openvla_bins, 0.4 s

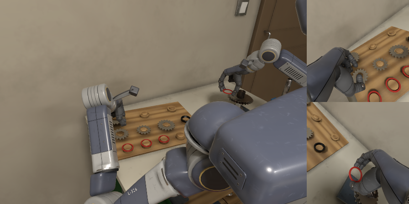R 323 -50 975, -4 85 52, -61 -43 66, 38, tips 15 20 124, 24 73 125, 7 73 125, -10 43 56, -22 42 51. L -110 67 850, 26 74 62, 17 60 -78, 11, tips 17 -28 107, 18 -65 108, 6 -44 74, -10 -40 66, -21 -39 60. Base. Camera 1405, 4 -86 -51

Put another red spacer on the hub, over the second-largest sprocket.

182 108 157 128 127 129 61 128 128 128 128 128 128 128 128 128 128 128 128 128 128 128 128 128 128 128 128 128 30 128 128 128 128 128 128 128 128 128 128 128 128 128 128 128 128 128 128
